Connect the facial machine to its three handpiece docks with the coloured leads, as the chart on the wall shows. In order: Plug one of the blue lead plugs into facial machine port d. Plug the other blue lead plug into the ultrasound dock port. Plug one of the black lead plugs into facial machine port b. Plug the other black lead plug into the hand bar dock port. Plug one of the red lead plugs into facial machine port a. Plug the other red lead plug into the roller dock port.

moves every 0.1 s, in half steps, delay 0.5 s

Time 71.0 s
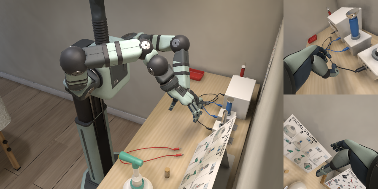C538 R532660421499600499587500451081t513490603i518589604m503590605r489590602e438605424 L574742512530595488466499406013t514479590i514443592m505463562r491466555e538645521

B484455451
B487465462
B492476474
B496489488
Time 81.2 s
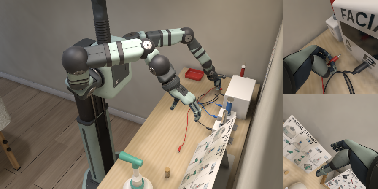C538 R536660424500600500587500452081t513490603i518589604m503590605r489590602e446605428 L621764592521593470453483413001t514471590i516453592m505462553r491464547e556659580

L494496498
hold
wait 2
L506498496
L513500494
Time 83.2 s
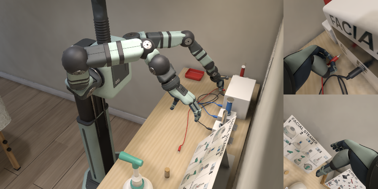C538 R536660424500600500587500452081t513490603i518589604m503590605r489590602e447605428 L625764591521593470454483413001t514471590i516453592m505462553r491464547e556662578

L506498496
L504498495
L501498496
hold
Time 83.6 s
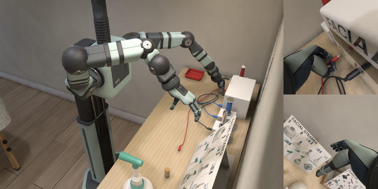C538 R536660424500600500587500452081t513490603i518589604m503590605r489590602e447605428 L627765590521593470454483413001t514471590i516453592m505462553r491464547e556664577

hold
L501496498
L503494497t504478485i505522481
L506492494
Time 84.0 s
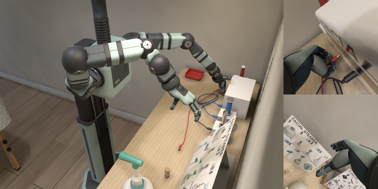C538 R536660424500600500587500452081t513490603i518589604m503590605r489590602e447605428 L628765589521593470454483413001t514471590i516453592m505462553r491464547e557665576

L509492493
L510492489
L511494487
L511494487
L512494483
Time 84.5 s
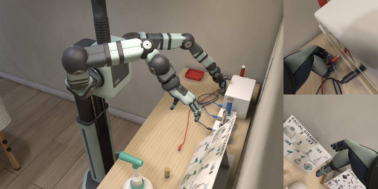C538 R536660424500600500587500452081t513490603i518589604m503590605r489590602e447605428 L629764589521593471454483413001t514471590i516453592m505462553r491464547e557666576

L515494482
L516494480
hold
hold
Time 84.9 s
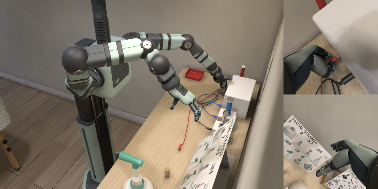C538 R536660425500600500588500452081t513490603i518589604m503590605r489590602e447605428 L630764588520593471454483413001t513471590i516453592m505462553r491464547e557667575

hold
L514492479
L511490481
L511490481
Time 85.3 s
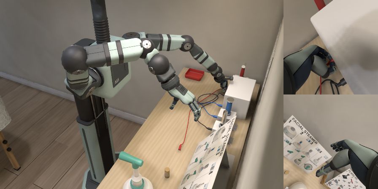C538 R536660425500600500588500452081t513490603i518589604m503590605r489590602e447605428 L630764588520594471455483412000t512471590i515453592m505462553r491464547e556668574

hold
hold
hold
L500494494t507479486i506522481
